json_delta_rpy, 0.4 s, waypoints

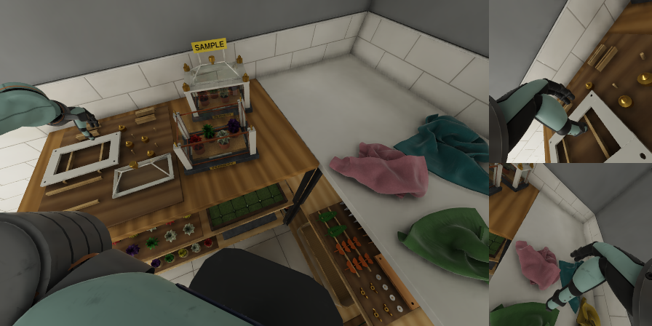R 427 -299 287, 0 0 -100, 98 20 0, 81, tips 13 -10 103, 18 89 104, 3 90 105. L 355 666 111, -5 12 -99, -78 -63 -4, 48, tips 12 -9 104, 20 -70 106, 5 -70 106. Base. Head 20 47. Camera 154 28 492, 50 23 -83, 34 -94 -6

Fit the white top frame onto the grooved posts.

{"right": {"position": {"x": 0.1, "y": 0.4, "z": 0.1}, "rotation": {"roll": 0.1, "pitch": 0.0, "yaw": 0.0}, "thumb": {"thumb_x": 0.0, "thumb_y": 0.1, "thumb_z": 0.0}, "index": {"index_x": 0.0, "index_y": -0.1, "index_z": 0.0}}, "left": {"position": {"x": -17.9, "y": 107.3, "z": -45.6}, "rotation": {"roll": -6.7, "pitch": -2.4, "yaw": 0.7}, "thumb": {"thumb_x": 0.1, "thumb_y": 0.1, "thumb_z": 0.0}, "index": {"index_x": 0.0, "index_y": -0.2, "index_z": 0.0}}, "head": {"pan": -0.1, "tilt": 0.0}}
